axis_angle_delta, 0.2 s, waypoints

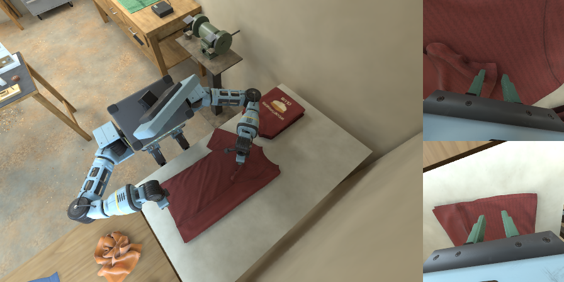R 424 -195 121, 0 0 -100, -100 2 0, 36. L 455 292 36, -1 0 -100, -67 74 0, 37. Base. Camera 812 -76 1215, -42 23 -88, 58 81 -7

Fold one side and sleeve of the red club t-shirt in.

right position: 0.0 0.0 0.0
left position: 0.0 0.0 -1.3; rotation: 0.22 -0.84 -0.50 0.5
base: 0.0 0.0 0.0
